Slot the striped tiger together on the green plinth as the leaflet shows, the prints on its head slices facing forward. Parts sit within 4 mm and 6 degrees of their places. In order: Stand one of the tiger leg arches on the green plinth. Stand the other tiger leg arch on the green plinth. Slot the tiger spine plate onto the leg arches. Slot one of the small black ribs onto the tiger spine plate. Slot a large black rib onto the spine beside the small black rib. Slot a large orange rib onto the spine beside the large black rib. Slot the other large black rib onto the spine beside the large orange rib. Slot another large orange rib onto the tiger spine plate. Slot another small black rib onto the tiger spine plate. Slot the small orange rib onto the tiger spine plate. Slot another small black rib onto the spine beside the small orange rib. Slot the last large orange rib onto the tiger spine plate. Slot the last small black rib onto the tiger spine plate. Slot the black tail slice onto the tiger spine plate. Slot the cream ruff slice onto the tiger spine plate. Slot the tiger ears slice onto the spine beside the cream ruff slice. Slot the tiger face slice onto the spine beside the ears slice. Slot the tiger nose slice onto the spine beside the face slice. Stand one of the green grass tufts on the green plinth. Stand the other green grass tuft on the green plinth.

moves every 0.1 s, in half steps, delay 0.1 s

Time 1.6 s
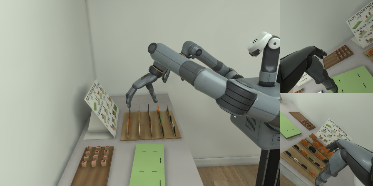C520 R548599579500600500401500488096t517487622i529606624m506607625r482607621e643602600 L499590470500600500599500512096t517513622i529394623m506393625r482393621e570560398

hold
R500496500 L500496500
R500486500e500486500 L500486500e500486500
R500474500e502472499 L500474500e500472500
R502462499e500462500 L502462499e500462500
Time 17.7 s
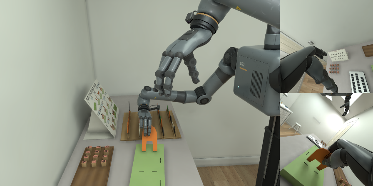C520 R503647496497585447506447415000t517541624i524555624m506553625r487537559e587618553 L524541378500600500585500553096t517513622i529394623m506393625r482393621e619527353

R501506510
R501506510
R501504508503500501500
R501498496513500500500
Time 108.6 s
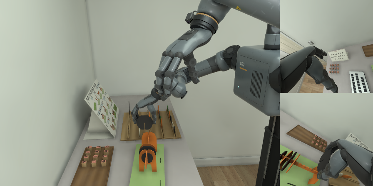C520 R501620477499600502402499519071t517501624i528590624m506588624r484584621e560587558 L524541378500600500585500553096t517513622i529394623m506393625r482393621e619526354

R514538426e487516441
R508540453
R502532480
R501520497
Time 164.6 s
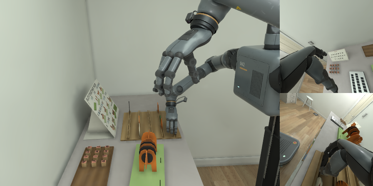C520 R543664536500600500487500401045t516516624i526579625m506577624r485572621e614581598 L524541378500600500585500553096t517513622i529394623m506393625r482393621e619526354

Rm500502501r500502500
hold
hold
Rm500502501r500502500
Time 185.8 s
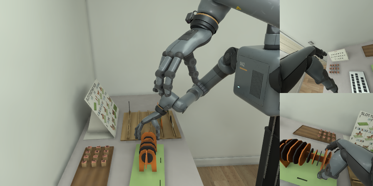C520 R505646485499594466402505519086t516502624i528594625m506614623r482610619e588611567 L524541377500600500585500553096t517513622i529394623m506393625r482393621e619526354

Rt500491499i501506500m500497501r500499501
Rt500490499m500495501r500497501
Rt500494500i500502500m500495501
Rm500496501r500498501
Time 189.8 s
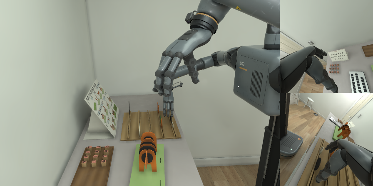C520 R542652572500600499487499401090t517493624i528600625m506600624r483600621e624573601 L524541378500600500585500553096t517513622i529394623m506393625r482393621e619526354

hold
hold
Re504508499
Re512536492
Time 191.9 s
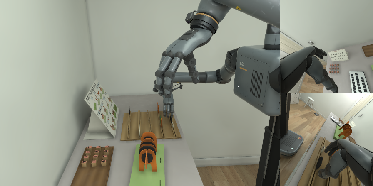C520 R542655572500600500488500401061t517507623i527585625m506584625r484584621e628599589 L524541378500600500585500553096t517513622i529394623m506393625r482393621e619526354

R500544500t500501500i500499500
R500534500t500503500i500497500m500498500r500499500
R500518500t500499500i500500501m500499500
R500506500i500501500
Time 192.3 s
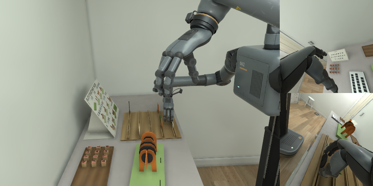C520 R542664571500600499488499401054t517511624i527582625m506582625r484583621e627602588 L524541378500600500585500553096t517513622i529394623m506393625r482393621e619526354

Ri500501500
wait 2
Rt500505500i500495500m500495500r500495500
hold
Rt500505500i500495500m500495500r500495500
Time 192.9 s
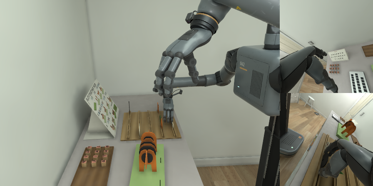C520 R542664571500600500488500401053t517512624i527581625m506581625r484581621e627602587 L524541378500600500585500553096t517513622i529394623m506393625r482393621e619526354

Rt500504500i500495500m500496500r500495500
Rt500502500i500498500m500500499r500495500
Rm500501500
Rr500498500
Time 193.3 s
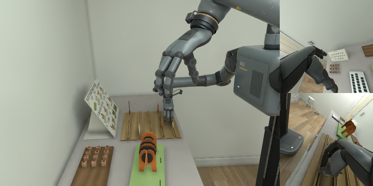C520 R542664571500600500488500401045t516514624i526577625m506575624r485574621e627602587 L524541378500600500585500553096t517513622i529394623m506393625r482393621e619526354

Rt501503499i500497499m500499500r500498500
Rt501503500r500498500
hold
hold
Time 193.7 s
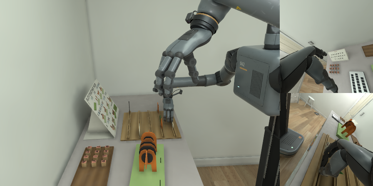C520 R542664571500600500488500401045t517515623i526577625m506576624r485572621e627602587 L524541378500600500585500553096t517513622i529394623m506393625r482393621e619526354

R500484500
R500466500
R499440498500504500500
R499418496500508500500
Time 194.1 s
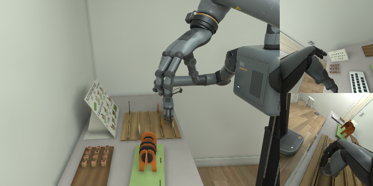C520 R542661572500600500488500401045t517515624i526577624m506576624r485571621e628601588 L524541378500600500585500553096t517513622i529394623m506393625r482393621e619526354

R491408492500518500500
R484410489500530500500
R474418483499536498500
R461428477498538501500
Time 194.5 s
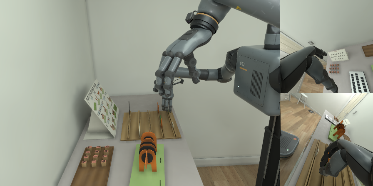C520 R540642570499600500474500403045t517515624i526577624m506576624r485571621e630597590 L524541378500600500585500553096t517513622i529394623m506393625r482393621e619526354

R448442469498538501500
R440454465500538500500
R433470461500538500500
R429482458500538500500
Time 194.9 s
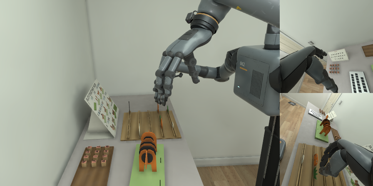C520 R529629564500600500448500415045t517515624i526577624m506576624r485571621e626596591 L524541378500600500585500553096t517513622i529394623m506393625r482393621e619526354

R429492456501538502500
R432498453501538502500
R436500445499538503500
R440502440499538503500e448522475
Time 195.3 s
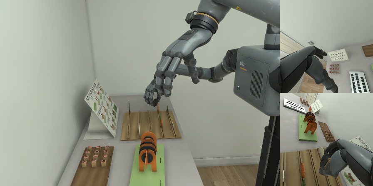C520 R514626554500600501426501433045t517515624i526577624m506576624r485571621e615597590 L524541378500600500585500553096t517513622i529394623m506393625r482393621e619526354

R450502432500538500500e450526470
R461502425500538500500
R471502419501538502500
R481502418501538502500
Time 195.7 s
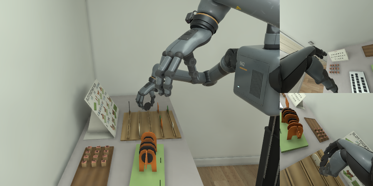C520 R503626540501600500410501457045t517515624i526577624m506576624r485571621e603602585 L524541378500600500585500553096t517513622i529394623m506393625r482393621e619526354

R494502416501538502500
R504502415500538500500
R510500415500538500500
R512500416500538500500
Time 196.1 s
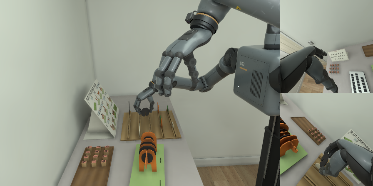C520 R501627522500600501401500484045t517515624i526577624m506576624r485571621e595608575 L524541378500600500585500553096t517513622i529394623m506393625r482393621e619526354

R514502413501538502500
R514506415501536502500
R513512418498528501500
R512520429500518500500
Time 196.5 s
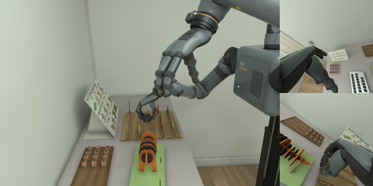C520 R504627503500600501401500513045t517515624i526577624m506576624r485571621e586614560 L524541378500600500585500553096t517513622i529394623m506393625r482393621e619526354

R507524458500510500500
R502522487
R502514499
R501506502
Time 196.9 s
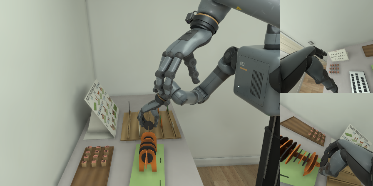C520 R505632493500600501402499522045t517515624i526577624m506575624r485571621e584616552 L524541377500600500585500553096t517513622i529394623m506393625r482393621e619526354

hold
hold
hold
R499506503499500496500
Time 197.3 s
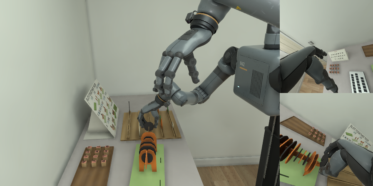C520 R505632493500600501402499522045t517515624i526577624m506575624r485571621e584616553 L524541378500600500585500553096t517513622i529394623m506393625r482393621e619526354

R497512503498500494500
R499516503
R500518500
R500522500
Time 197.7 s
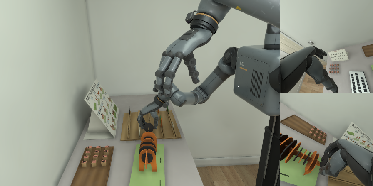C520 R505635493502600500402502521045t517515624i526577624m506575624r485571621e585616552 L524541378500600500585500553096t517513622i529394623m506393625r482393621e619526354

R500522500
R501520502
R501520502e502500508
R500522500
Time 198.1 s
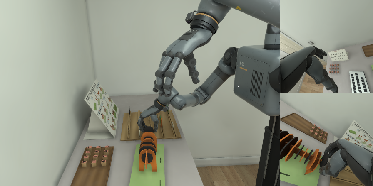C520 R505639493502600500402502522045t517515624i526577624m506575624r485571621e586617553 L524541377500600500585500553096t517513622i529394623m506393625r482393621e619526354

R500520500
R500520500
R500520500
R502514499
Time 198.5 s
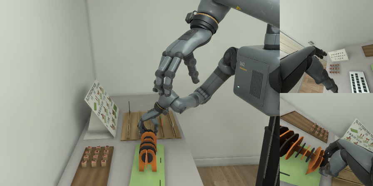C520 R505644493502600500402502522045t517515624i526577624m506575624r485571621e587618554 L524541378500600500585500553096t517513622i529394623m506393625r482393621e619526354

hold
R500502500
hold
hold
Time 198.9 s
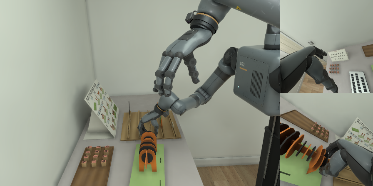C520 R505646493502600500402502521045t517515624i526577624m506575624r485571621e588618554 L524541378500600500585500553096t517513622i529394623m506393625r482393621e619526354

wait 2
Rt500502500i500499500
Rt500501500i500500501
Rt500499500i500501500m500501500r500501500
Rt500498500i500501500m500502500r500502500
Rt500497500i500502499m500503500r500503500
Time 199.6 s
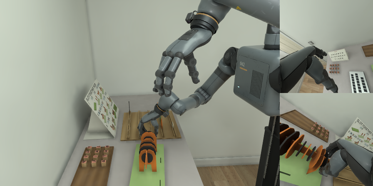C520 R505646493502600500402502521047t517514624i526578625m506576624r485571621e588618554 L524541377500600500585500553096t517513622i529394623m506393625r482393621e619526354

Rt500497500i500503500m500504500r500504500
Rt500495500i501506500m500508500r499511500
Rr499512500
hold
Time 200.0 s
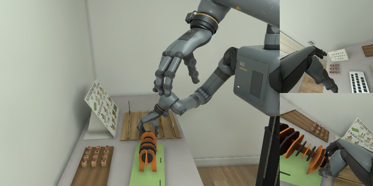C520 R505646493502600500402502522057t517510624i527583625m506583624r484580621e588618554 L524541377500600500585500553096t517513622i529394623m506393625r482393621e619526354

hold
Rr500501500
hold
R500492500
R500480500
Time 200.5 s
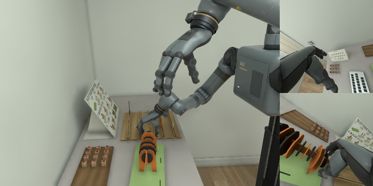C520 R505646493502600500402502522061t517508624i527585625m506585624r484586621e588618554 L524541377500600500585500553096t517513622i529394623m506393625r482393621e619526354

R500462500
R500442500
R500440513500498500500
R499458536502494499500
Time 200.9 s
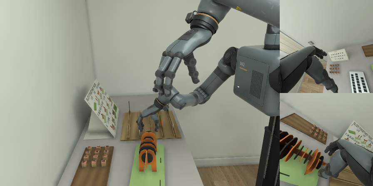C520 R505636493502600500402502521061t517508624i527585625m506585624r484586621e586617553 L524541377500600500585500553096t517513622i529394623m506393625r482393621e619526354

R498478566504486499500
R496492592504474501500e534478577
R495498607506466500500e546470590
R496502609507464502500e551466584
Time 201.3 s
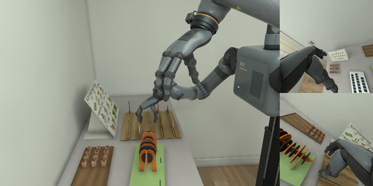C520 R504632509502600503400502507061t517508624i527585625m506585624r484586621e589614563 L524541377500600500585500553096t517513622i529394623m506393625r482393621e619526354

R496504609507464502500
R497506606509464501500
R496506604508464499500
R494506605506464500500
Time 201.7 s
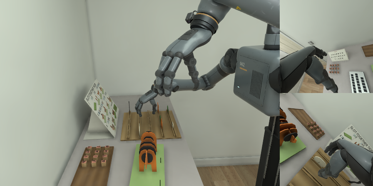C520 R503633533499600509402501480061t517508624i527585625m506585624r484586621e600606580 L524541378500600500585500553096t517513622i529394623m506393625r482393621e619526354

R495504607507464502500
R496506609509462501500
R496506609509462501500
R495504607509464501500
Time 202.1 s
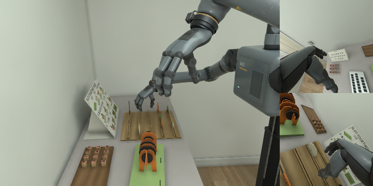C520 R502634557495599514412503453061t517508624i527585625m506585624r484586621e608595591 L524541378500600500585500553096t517513622i529394623m506393625r482393621e619526354

R497504606508464499500
R496504609508462499500
R496504602506466500500
R496502590504474501500
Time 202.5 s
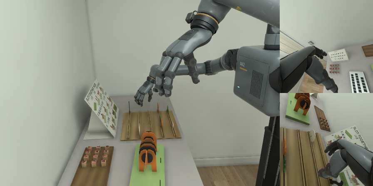C520 R501635580491598517428505431061t517508624i527585625m506585624r484586621e610586595 L524541377500600500585500553096t517513622i529394623m506393625r482393621e619526354

R498500570504484501500
R500500544
R499498523502498499500
hold
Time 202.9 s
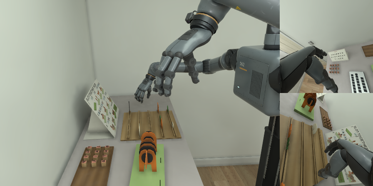C520 R500636594488598518435506424061t517508624i527585625m506585624r484586621e607584596 L524541378500600500585500553096t517513622i529394623m506393625r482393621e619526354

hold
hold
hold
B504500503
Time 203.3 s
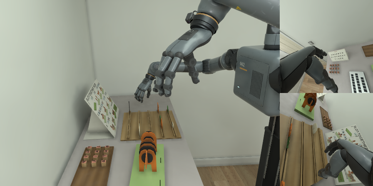C520 R500636594489598518435507424061t517508624i527585625m506585624r484586621e607584596 L524541378500600500585500553096t517513622i529394623m506393625r482393621e619526354

B517500510
B532501519
B541501526
R483508493 L481510491 B539501525
